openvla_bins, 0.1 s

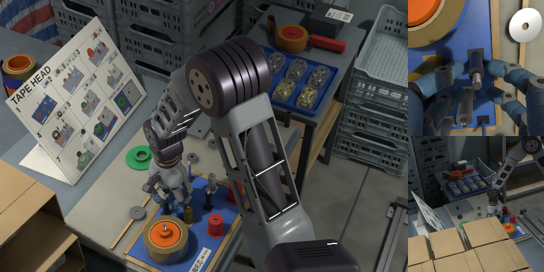R -88 159 1370, 0 69 73, -85 -39 36, 26, tips 18 -21 147, 18 21 146, -18 20 146, -18 -21 147. Base. Camera 1169, 0 -69 -72

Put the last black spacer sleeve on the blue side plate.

128 126 126 128 128 128 51 128 128 128 128 128 128 128 128 128 128 128 128 128 128 128
